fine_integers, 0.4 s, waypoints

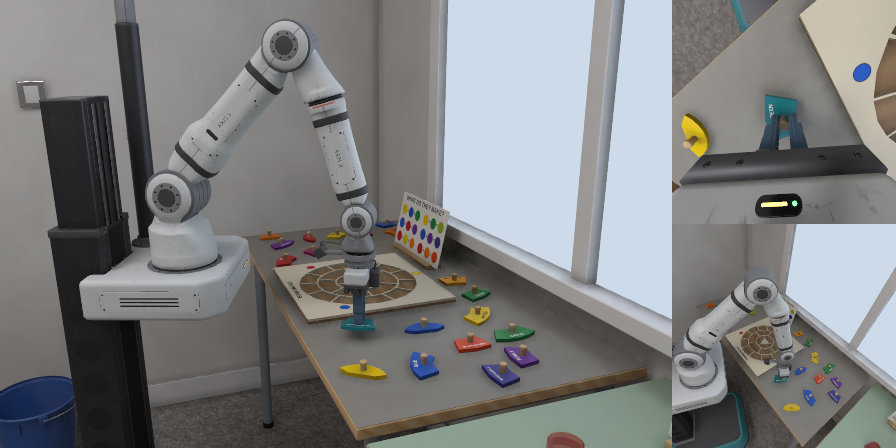R 454 -54 43, -1 0 -100, 15 99 0, 13. Base. Camera 482 -1238 575, -6 96 -26, 100 6 -2
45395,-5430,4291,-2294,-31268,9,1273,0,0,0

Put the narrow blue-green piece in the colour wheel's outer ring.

47635,4405,7109,1391,-31329,7,0,4,0,0
